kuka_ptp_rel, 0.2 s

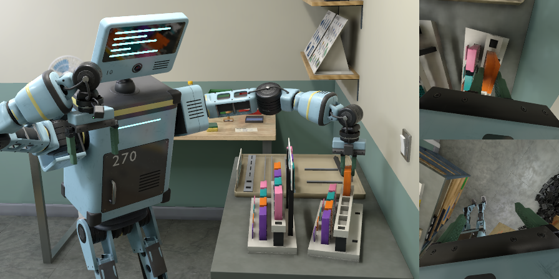R joints 134 56 -84 106 116 -115 56, 380 -299 410, 0 -1 -100, 0 -100 1, 110. L joints -61 130 53 41 -65 81 -70, 547 591 178, 0 1 -100, 84 55 1, 23. Torso joints 491. Base. Camera 1597 -899 833, -74 61 -28, 64 77 -3

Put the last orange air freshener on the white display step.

R: PTP_REL {A1 0.03, A2 0.06, A3 0.02, A4 0.05, A5 0.02, A6 -0.01, A7 0.01}
L: PTP_REL {A1 0.21, A2 -0.12, A3 -0.09, A4 0.40, A5 -0.19, A6 -0.10, A7 0.25}
L: GRIP(34.4)
